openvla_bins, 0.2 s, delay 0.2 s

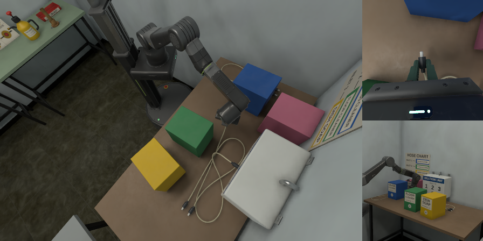R 252 -7 915, 25 10 96, 90 33 -27, 17. Base. Camera 946, -17 -41 -90

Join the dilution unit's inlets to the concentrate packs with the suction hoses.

101 111 135 128 144 161 0 128 128 128
